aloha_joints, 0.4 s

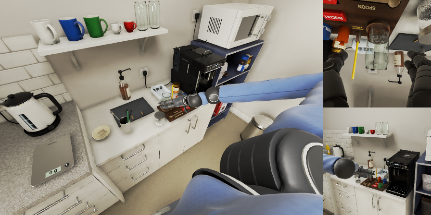R joints 112 93 -141 130 -9 -38 2, 667 -509 134, 81 0 -58, -1 100 -1, 148, tips 0 -86 177, 15 85 178, -15 84 178. Torso joints 722. Base. Head -34 44. Camera 121 -56 742, 60 -41 -69, -57 -82 0
[1.957, 1.626, -2.454, 2.275, -0.153, -0.669, 0.038, 0.97, 0.000, -0.086, 0.177, 0.015, 0.085, 0.178, -0.015, 0.084, 0.178, 0.722, 0.000, 0.000, 0.000, -0.601, 0.760]

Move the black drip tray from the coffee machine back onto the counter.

[1.642, 1.767, -1.953, 2.275, -0.541, -0.437, -0.162, 0.97, 0.000, -0.086, 0.177, 0.015, 0.084, 0.178, -0.015, 0.084, 0.178, 0.721, 0.000, 0.000, 0.000, -0.600, 0.759]
